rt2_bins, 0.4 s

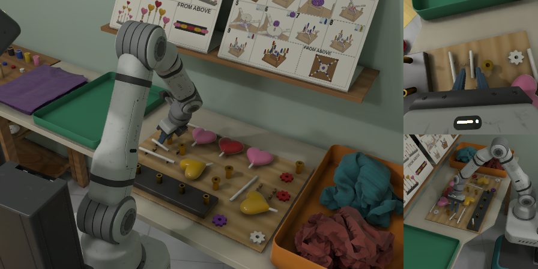R 540 111 843, 12 47 -88, 97 -24 0, 24. Base. Camera -497 -480 1685, 75 33 -57, 41 -91 2

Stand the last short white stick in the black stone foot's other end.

0 130 126 124 131 128 127 200 128 128 128
